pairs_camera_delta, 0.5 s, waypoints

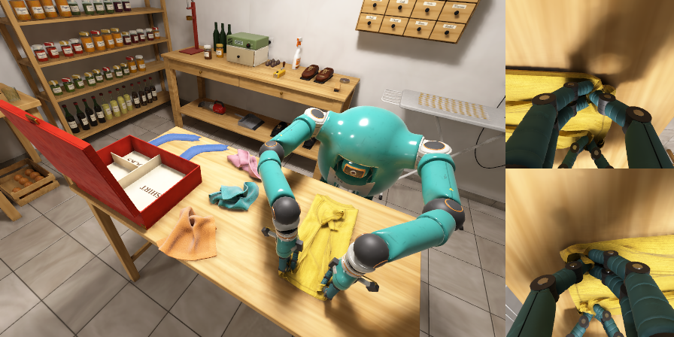R 111 302 739, 11 83 55, 52 -52 68, 0, tips 0 -7 146, 12 6 146, -12 5 147. L 218 346 693, -20 70 69, -52 52 -68, 0, tips 0 8 145, 12 -4 145, -12 -6 147. Base. Camera 714, 5 -78 -63

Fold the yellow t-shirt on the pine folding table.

R: position x=+5 y=-17 z=-4 rotation rx=+0.2 ry=+0.0 rz=+0.0 thumb thumb_x=+0 thumb_y=+28 thumb_z=-17 index index_x=+0 index_y=-20 index_z=-10 middle middle_x=+0 middle_y=-23 middle_z=-13 | L: position x=+5 y=-17 z=-6 rotation rx=+0.1 ry=+0.1 rz=-0.1 thumb thumb_x=+0 thumb_y=-26 thumb_z=-16 index index_x=+0 index_y=+18 index_z=-10 middle middle_x=+0 middle_y=+23 middle_z=-13 | base forward=+0 left=+0 turn_left=+0.0
